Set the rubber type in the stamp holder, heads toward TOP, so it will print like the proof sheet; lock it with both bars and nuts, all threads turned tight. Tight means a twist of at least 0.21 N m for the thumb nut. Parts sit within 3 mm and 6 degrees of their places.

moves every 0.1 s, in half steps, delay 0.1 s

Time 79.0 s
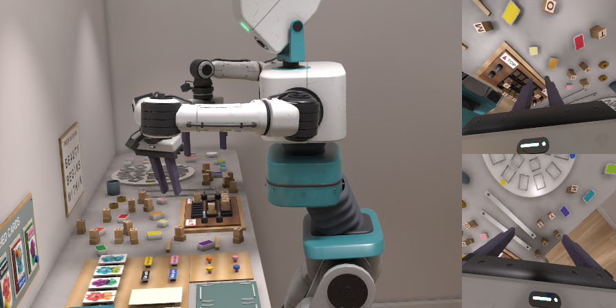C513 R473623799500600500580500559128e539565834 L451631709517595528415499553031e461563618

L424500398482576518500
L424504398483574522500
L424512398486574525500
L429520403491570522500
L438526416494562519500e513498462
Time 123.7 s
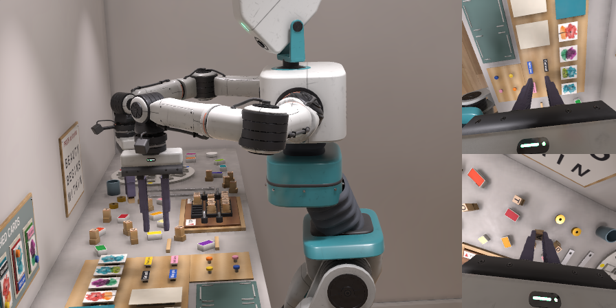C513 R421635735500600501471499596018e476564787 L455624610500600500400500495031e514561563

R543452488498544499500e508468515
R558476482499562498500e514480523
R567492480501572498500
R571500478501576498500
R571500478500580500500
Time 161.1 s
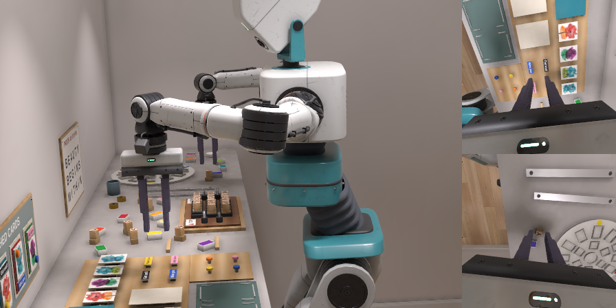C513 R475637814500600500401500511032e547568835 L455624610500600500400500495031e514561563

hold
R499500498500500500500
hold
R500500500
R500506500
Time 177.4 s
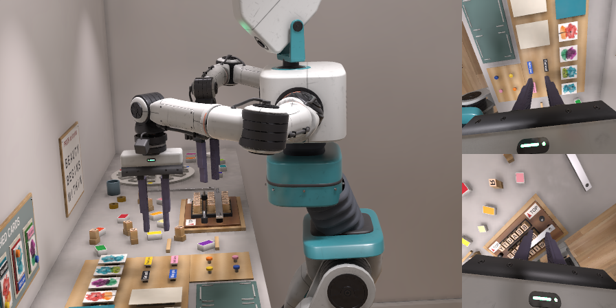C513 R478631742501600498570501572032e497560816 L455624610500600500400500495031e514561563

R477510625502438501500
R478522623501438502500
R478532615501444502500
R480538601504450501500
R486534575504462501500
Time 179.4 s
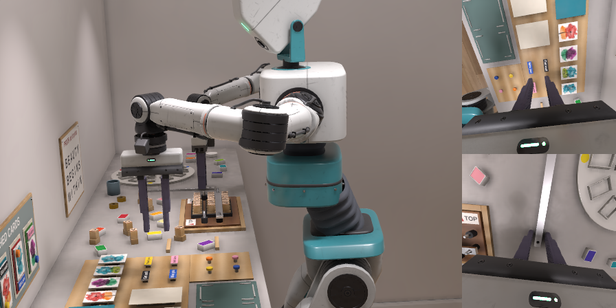C513 R470650787500600500501500600032e529570832 L455624610500600500400500495031e514561563

R500504500500500500477
hold
hold
hold
hold
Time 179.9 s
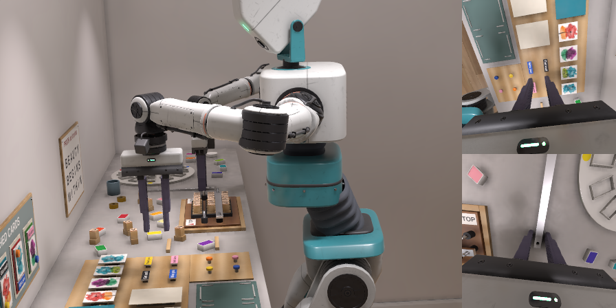C513 R470651787500600500501500600027e529570832 L455624610500600500400500495031e514561563

hold
R500498500
R500492500
R500480500
R500454500
R501430498
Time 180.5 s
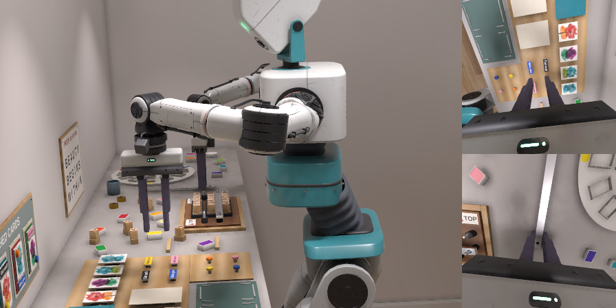C513 R470649787500600500501500600018e529569833 L455624610500600500400500495031e514561563

R502428488500506500500
R501440475500512500500
R501464454500522500500
R504486432500532500500e454486486
R503496420500538500500e441486480
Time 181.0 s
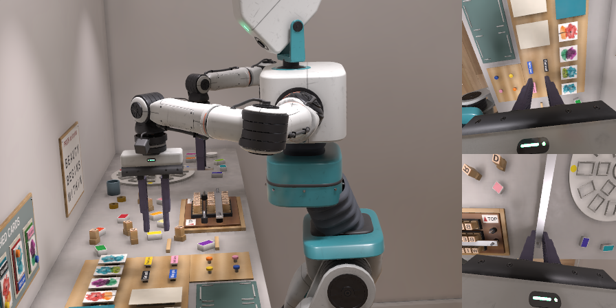C513 R471632779500600500515500599018e523565831 L455624610500600500400500495031e514561563

R506500412500542500500e433488473
R506502410498544499500e429492466
R506500410498544499500e431490465
R506498410498542501500e428490453
R506500412499542502500e428490447
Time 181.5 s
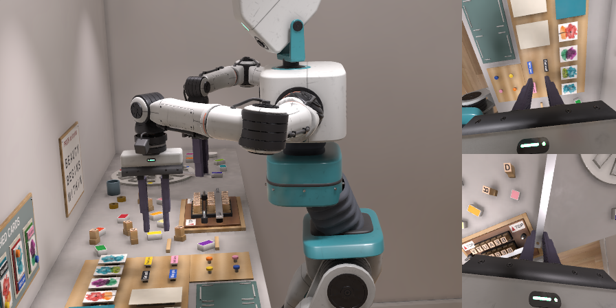C513 R472632755500600500553499585018e503562821 L455624610500600500400500495031e514561563

R506500412500544500500e428490441
R506500412498544499500e434488436
R506500410498544501500
R506500410499544502500
R504498409500544500500
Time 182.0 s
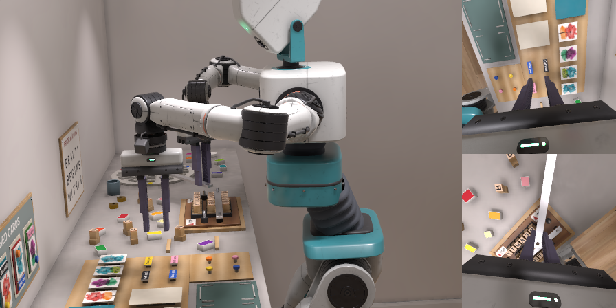C513 R474632730500600500583500556018e484559801 L455624610500600500400500495031e514561563

R504500411498544499500
R506502412498544501500
R505502414499542502500
R505508422500536500500e474492421
R505514437500530500500e482498436
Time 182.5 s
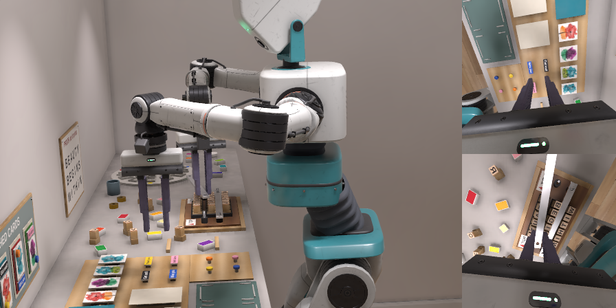C513 R475633708500600500598500522018e474559782 L455624610500600500400500495031e514561563

R501512461499520502500
R502508480498510501500
R500504492498504499500
R500500500
hold
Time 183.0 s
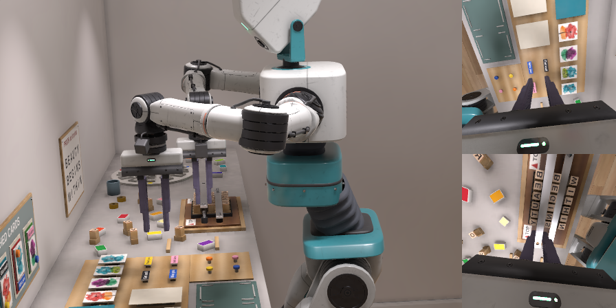C513 R476636697500600500600500505018e472559772 L455624610500600500400500495031e514561563

hold
R500500500502500501500
hold
hold
hold
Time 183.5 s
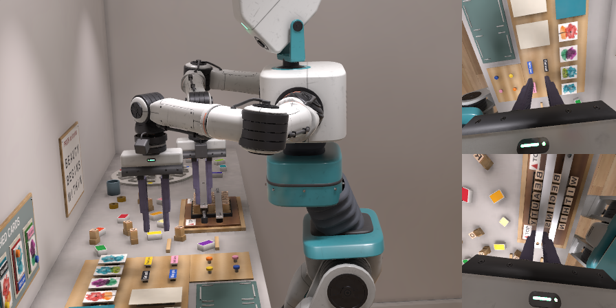C513 R476636697500600500600500505018e472559772 L455624610500600500400500495031e514561563

R500500500
R501502498
R501508498
R500512500
R500514500
R500516500
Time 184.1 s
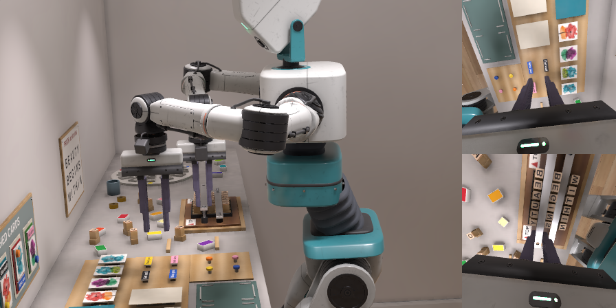C513 R476638697500600500600500505018e471560771 L455624610500600500400500495031e514561563

R500516500
R500518500
R500516500
R500512500
R500508500
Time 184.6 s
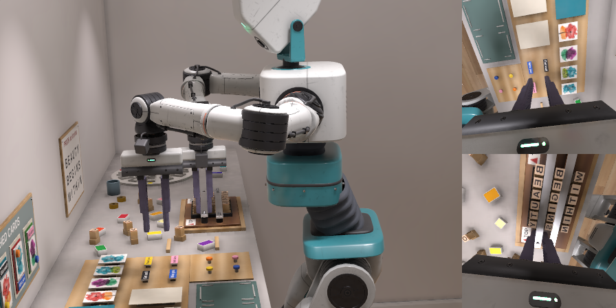C513 R476642697500600500600500505018e471563771 L455624610500600500400500495031e514561563

R500506500
hold
hold
R500500500498500499510
R500500500498500499509
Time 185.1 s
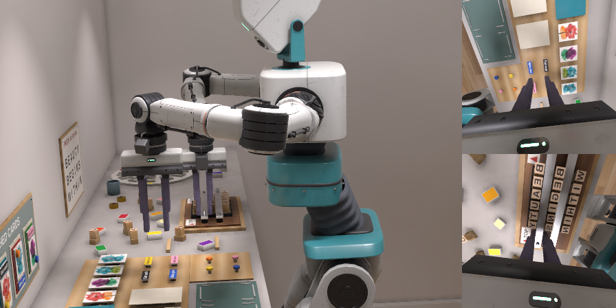C513 R476643697500600500600500505018e471563771 L455624610500600500400500495031e514561563

hold
hold
hold
hold
hold
R500494500
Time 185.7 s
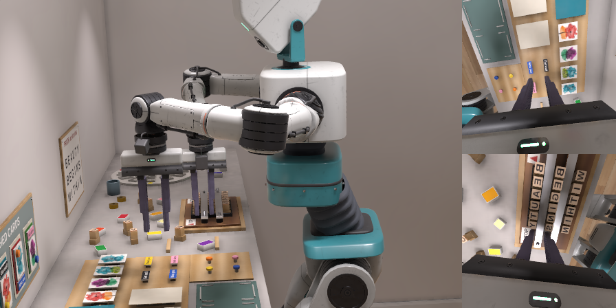C513 R476643697500600500600500505027e471563771 L455624610500600500400500495031e514561563

R500484500
R498464501
R493450504500500500515
R476454518
R455466532502496501500
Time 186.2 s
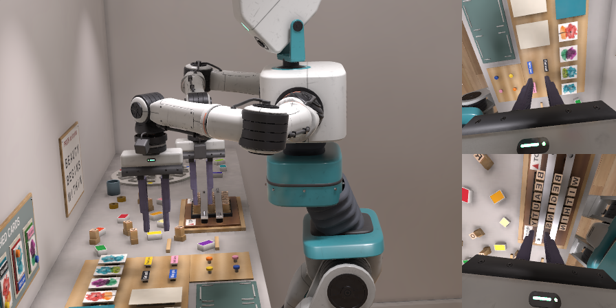C513 R475635698500600500600500506027e472560773 L455624610500600500400500495031e514561563

R431482548500494500500e513490541
R411494559500494500500
R403498567500492500500
R402500569500492500500
R402500569502492501500
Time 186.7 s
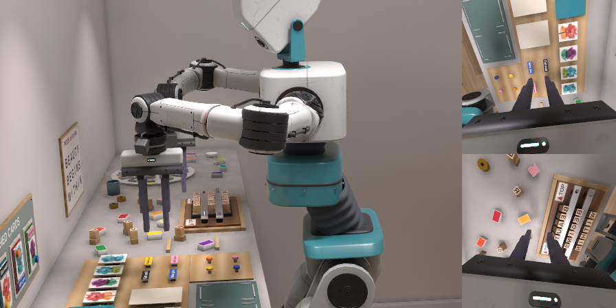C513 R453631713500600500599500511042e475559784 L455624610500600500400500495031e514561563

R400502568502492501500e506504514
R398502567499492502500e502504507
R400506568499492502500e501508502
R402520569501492502500e493514488
R403534565501492502500
